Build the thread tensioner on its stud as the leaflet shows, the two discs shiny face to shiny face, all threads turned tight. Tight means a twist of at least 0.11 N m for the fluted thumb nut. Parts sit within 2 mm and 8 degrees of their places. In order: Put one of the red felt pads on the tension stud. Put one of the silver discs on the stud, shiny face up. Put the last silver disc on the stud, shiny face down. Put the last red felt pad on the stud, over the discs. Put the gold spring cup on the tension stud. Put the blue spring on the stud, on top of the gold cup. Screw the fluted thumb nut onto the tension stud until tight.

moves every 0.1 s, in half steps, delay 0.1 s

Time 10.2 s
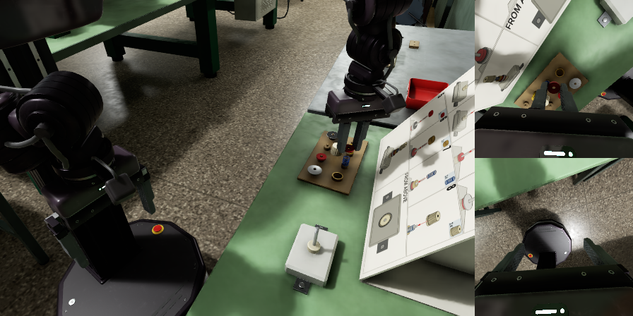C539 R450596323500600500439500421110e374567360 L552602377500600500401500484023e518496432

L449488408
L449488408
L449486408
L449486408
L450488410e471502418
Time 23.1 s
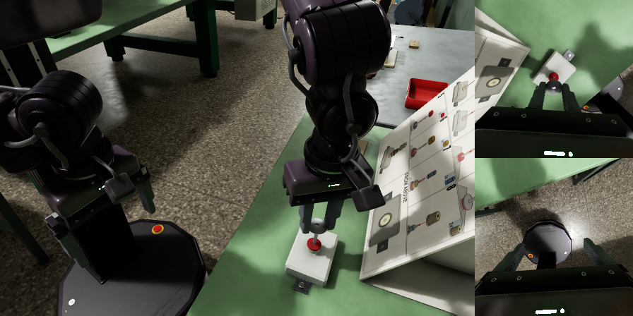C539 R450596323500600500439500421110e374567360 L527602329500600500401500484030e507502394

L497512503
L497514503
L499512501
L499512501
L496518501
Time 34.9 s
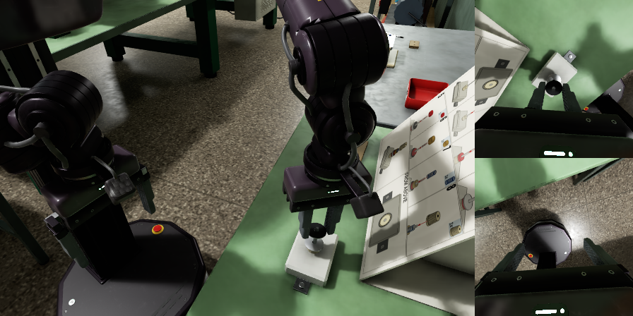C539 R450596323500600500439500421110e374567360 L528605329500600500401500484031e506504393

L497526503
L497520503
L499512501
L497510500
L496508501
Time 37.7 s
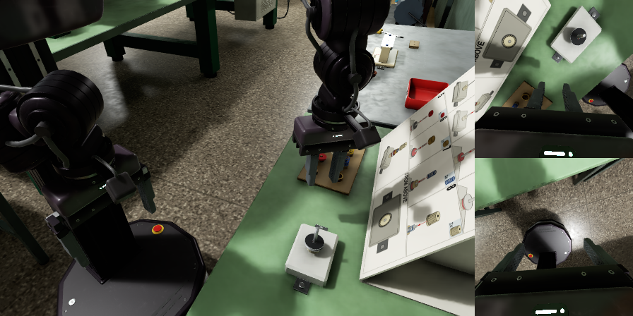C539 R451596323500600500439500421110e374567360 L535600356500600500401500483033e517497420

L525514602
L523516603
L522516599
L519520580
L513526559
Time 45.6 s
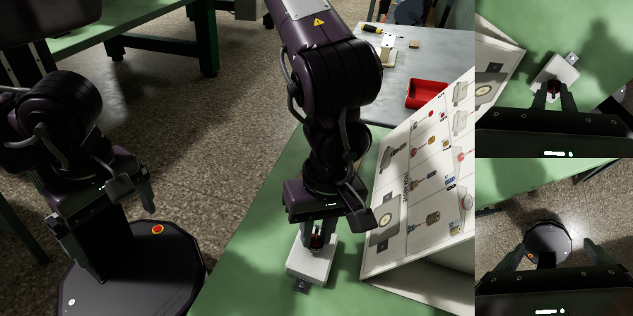C539 R450596323500600500439500421110e374567360 L528611329500600500401500484023e504507391

hold
L497498503500500500510
L499498501500500500508
hold
hold
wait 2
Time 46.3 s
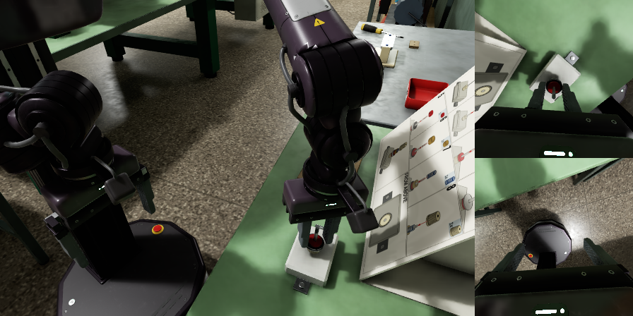C539 R450596323500600500439500421110e374567360 L528611329500600500401500484031e504508391

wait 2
L496482501
L497462503500500500503
L501442507
L503434516
L519456548
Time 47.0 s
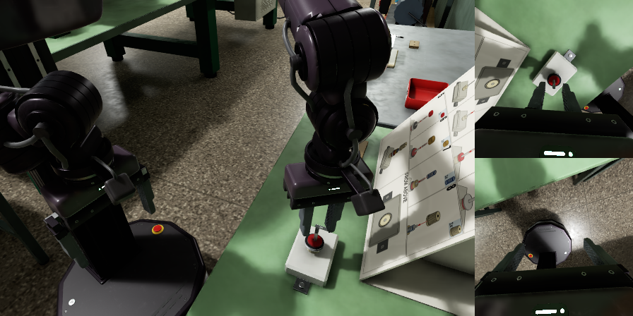C539 R450596323500600500439500421110e374567360 L528602330500600500401500484031e507503393

L533486578e532480568
L542506594e531490572
L542514594e525498569
L541520595e518500570
L539520594
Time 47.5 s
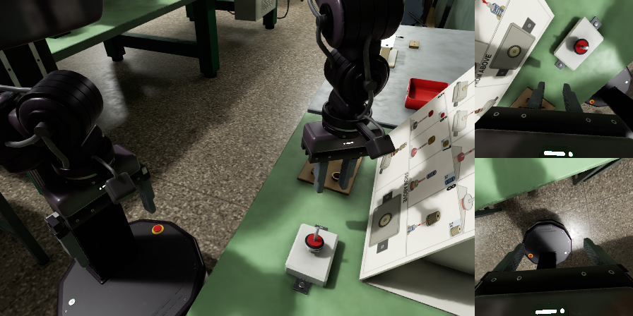C539 R450596323500600500439500421110e374567360 L538601352500600500401500484034e515498412

L539518594
L538518590
L532524574
L522528553
L511528530
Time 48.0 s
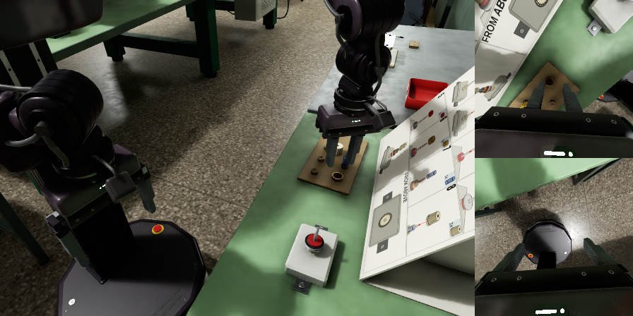C539 R450596323500600500439500421110e374568360 L549607375500600500401500484034e518499430

L504524510
L499512501
L497502500
hold
hold
hold
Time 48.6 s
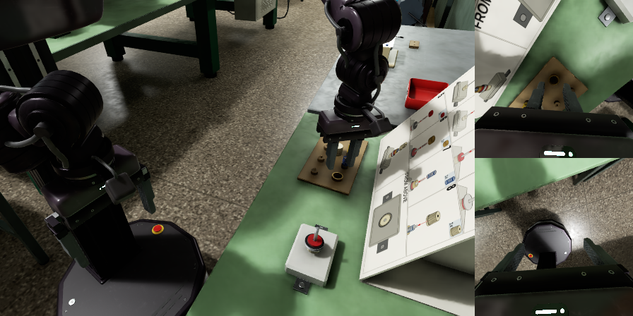C539 R450596323500600500439500421110e374568360 L550612378500600500401500484034e518502431

hold
hold
L497498497
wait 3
L497510500
L497522500
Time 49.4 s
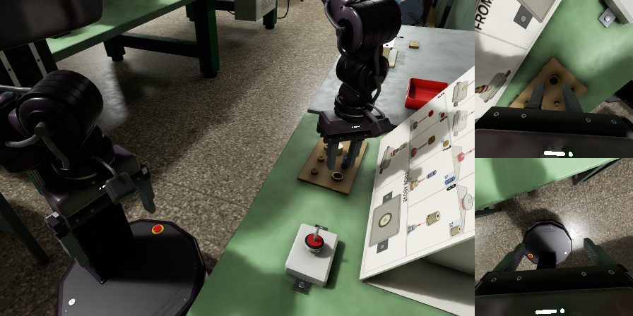C539 R450596323500600500439500421110e374568360 L550612377500600500401500484034e518502431

L496528498
L496528498
L497522500
L499514501e498504486
hold
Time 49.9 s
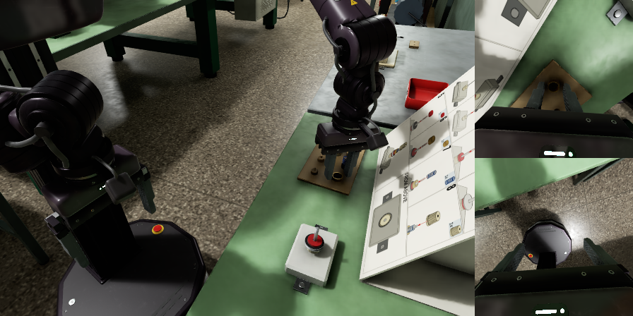C539 R450596323500600500439500421110e374568360 L550619377500600500401500484034e517506428

hold
hold
L497498500500498500486
hold
hold
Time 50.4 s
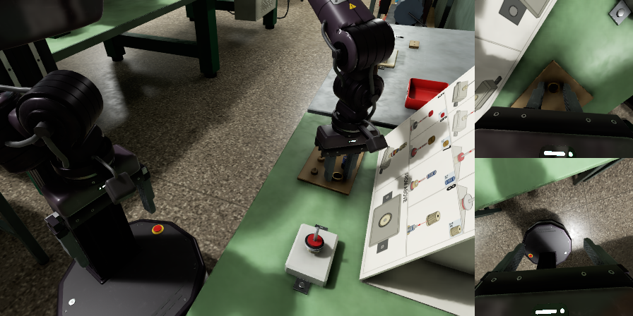C539 R450596323500600500439500421110e374567360 L550620377500600500401500484034e517506427

hold
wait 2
L497498500500502500495
hold
hold
L497486500
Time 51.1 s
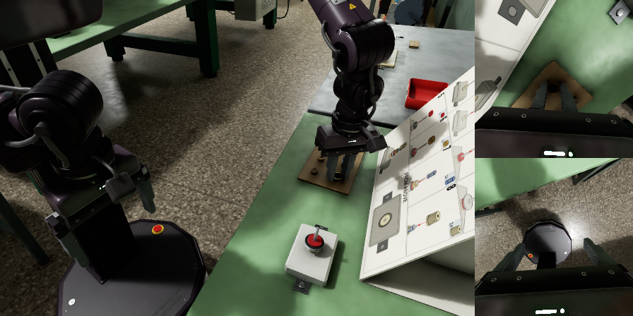C539 R450596323500600500439500421110e374567360 L550620377500600500401500484023e517506427

L497470500
L497452500
L495440494
L484438474
L473444449
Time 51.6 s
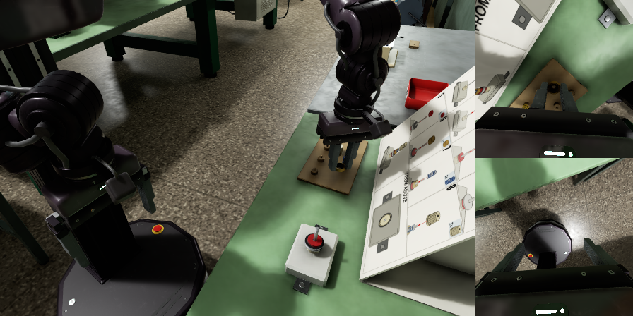C539 R450596323500600500439500421110e374567360 L550611377500600500401500484023e518501431

L465458429
L461474419
L459484416e489498432
L459486419e486496429
L459484419
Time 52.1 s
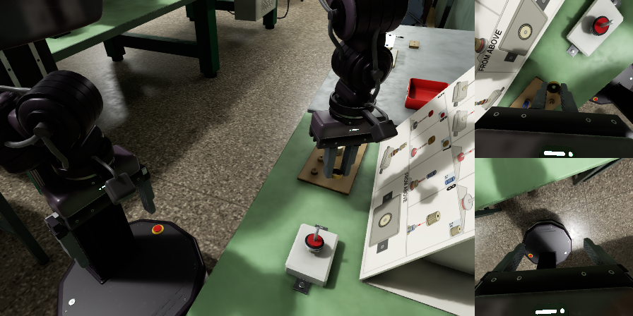C539 R450596323500600500439500421110e374567360 L541601358500600500401500484023e517498419

L459484419
L460484420499500499500
L461486427
L467496440
L475506455
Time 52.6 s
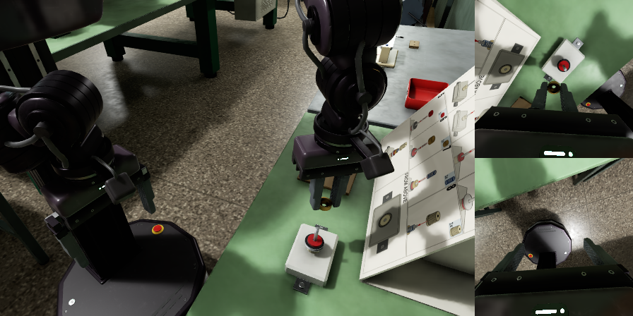C539 R450596323500600500439500421110e374568360 L531597335500600500401500484023e511499401

L487512477
L495512494
L499508501
hold
hold
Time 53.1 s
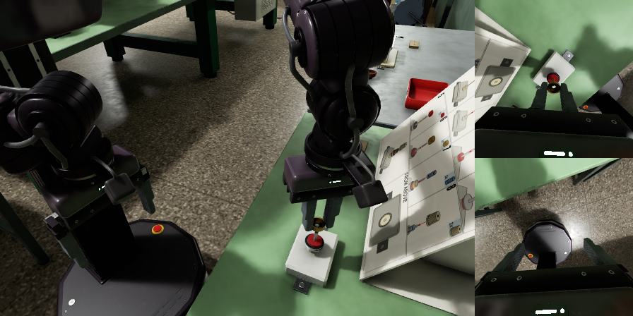C539 R450596323500600500439500421110e374568360 L527600329500600500401500484023e507501394

hold
L499502501
L499504501
L497508503
L499510501
L499512501
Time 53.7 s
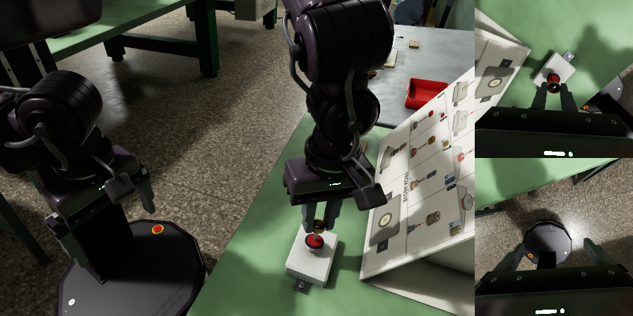C539 R450596323500600500439500421110e374568360 L528602329500600500401500484023e507502394

L497514503
L497514503
L499512501
L499516501
L497522503
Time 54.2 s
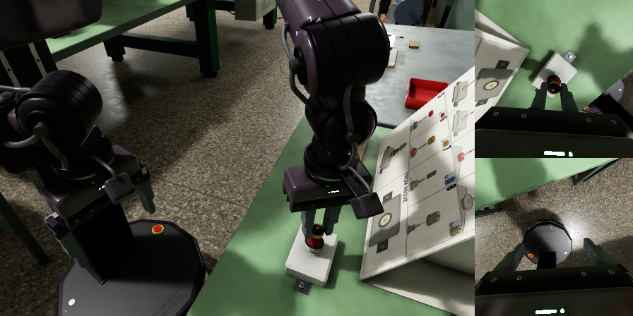C539 R450596323500600500439500421110e374568360 L528605329500600500401500484023e506504393

L496518501
L497510500
L497504503
L497500503
hold
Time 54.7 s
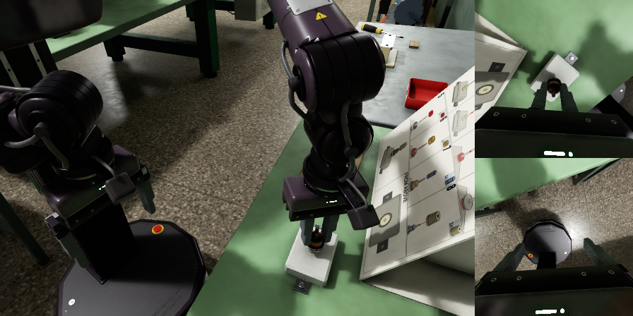C539 R450596323500600500439500421110e374568360 L528610329500600500401500485023e505507392

hold
hold
hold
L497498503
L498498504
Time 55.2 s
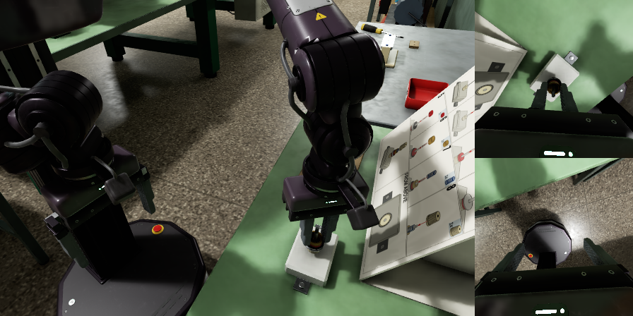C539 R450596323500600500439500421110e374568360 L528610329500600500401500484023e505507392

hold
hold
hold
L497498503500498500510
L497498503500498500508
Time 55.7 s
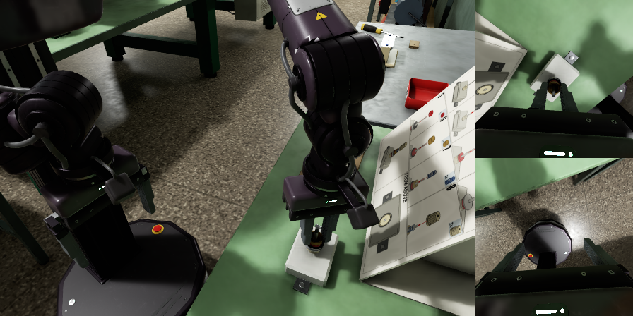C539 R450596323500600500439500421110e374568360 L528610329500600500401500484023e505507392

hold
hold
hold
hold
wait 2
L497482503
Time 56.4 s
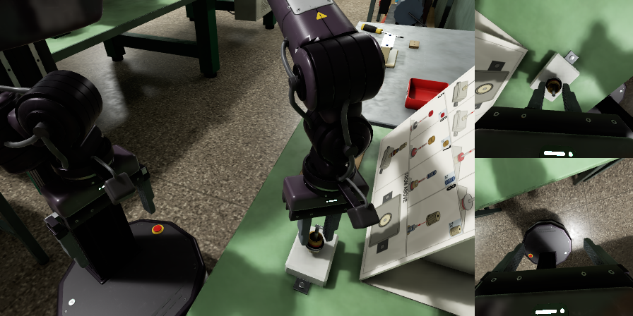C539 R450596323500600500439500421110e374568360 L528610329500600500401500484031e505507392

L497464503500500500493e506476500
L501446507
L508438520
L523460549
L537488577
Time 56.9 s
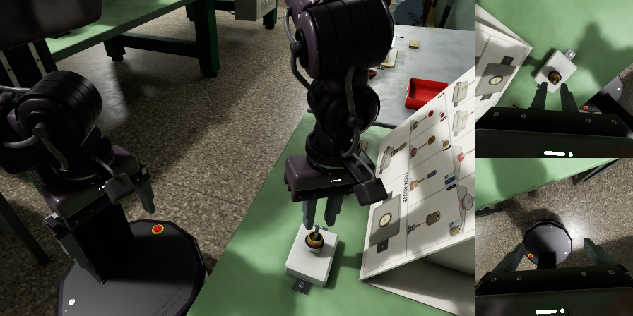C539 R450596323500600500439500421110e374567360 L528599331500600500401500484024e509500397

L542506591
L542512591e524498568
L541516590e518496559
L541514587
L540514588
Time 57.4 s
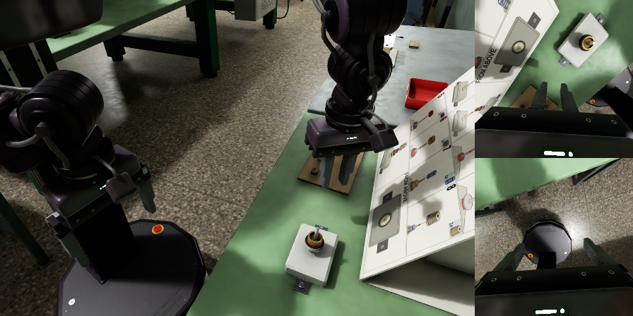C539 R451596323500600500439500421110e374567360 L540600354500600500401500484024e516498417

L541516590
L544514590
L541514587
L532520571
L523526552e501506510
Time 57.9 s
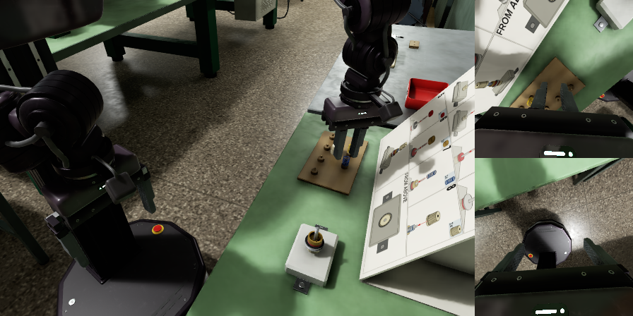C539 R450596323500600500439500421110e374567360 L553605379500600500401500484024e518499434

L511528527e502508493
L502522509501500499500e499514490
L497512503
hold
hold
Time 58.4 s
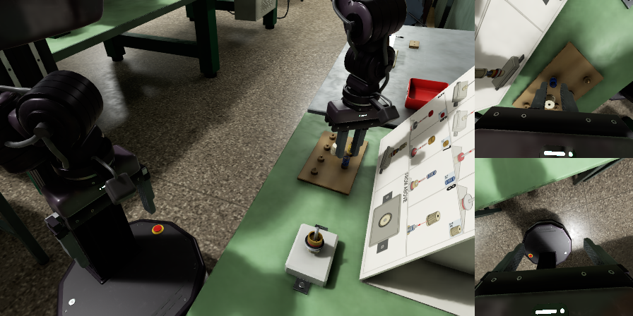C539 R450596323500600500439500421110e374567360 L556612387500600500401500484024e518501436

L497498500
L499500499
L497510497
L497518497
L497518500
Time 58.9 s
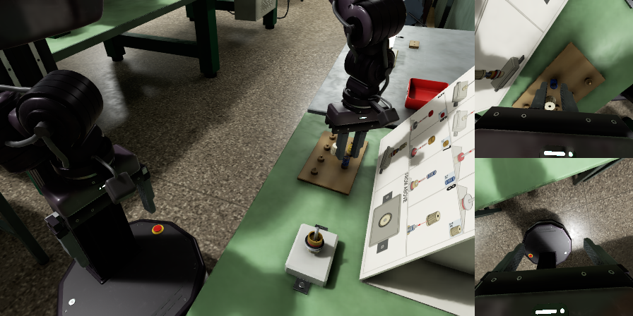C539 R450596323500600500439500421110e374567360 L557614386500600500401500484024e518502435

L497510500
L497504500
hold
hold
L497498500500500500486
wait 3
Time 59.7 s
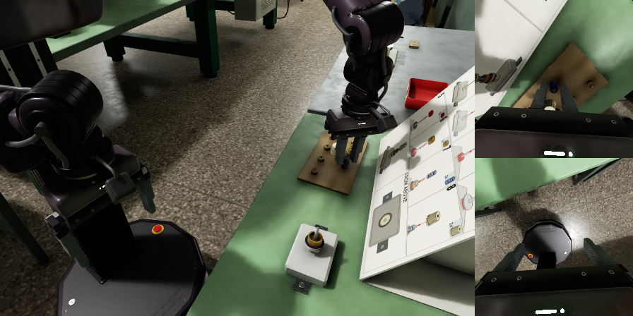C539 R450596323500600500439500421110e374567360 L557616386500600500401500484024e517504433

hold
hold
hold
L497496500500500500496
L497496500500500500505
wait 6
L496484498
L496468498
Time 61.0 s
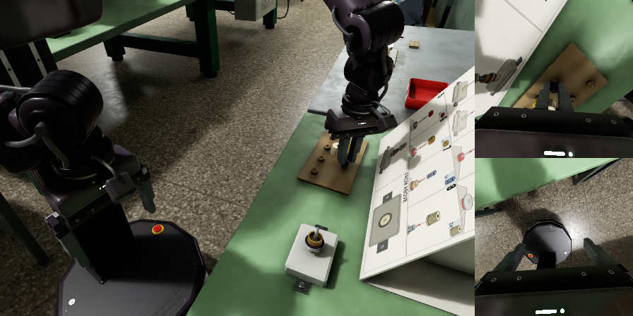C539 R450596323500600500439500421110e374567360 L557616386500600500401500484014e517503433

L495450494
L490438483
L472446455
L458460427e502486458
L452474411e499488439
